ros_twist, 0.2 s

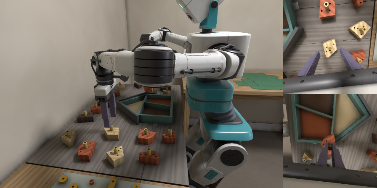R 367 -147 133, 0 -1 -100, 99 -10 0, 13. L 479 243 93, 0 0 -100, -2 100 0, 72. Base. Camera 235 804 452, 17 -91 -38, -99 -16 -4

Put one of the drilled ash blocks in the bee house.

right_twist: {linear: {x: -0.069, y: 0.113, z: -0.031}, angular: {x: 0.01, y: 0.01, z: -0.89}}
right_gripper: {position: 0.000}
left_twist: {linear: {x: 0.000, y: 0.000, z: 0.000}, angular: {x: 0.00, y: 0.00, z: 0.00}}
left_gripper: {position: 0.072}
cmd_vel: {linear: {x: 0.000, y: 0.000}, angular: {z: 0.00}}
